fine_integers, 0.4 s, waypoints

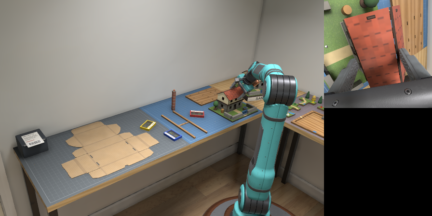R 547 -369 127, 56 0 -83, 83 -1 56, 75. Base. Camera -553 1078 942, 69 -55 -47, -61 -79 3
54692,-36884,12671,18895,18775,5768,7506,0,0,0

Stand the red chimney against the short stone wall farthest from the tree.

55091,-32895,17389,19406,18926,5269,4006,-1,3,1
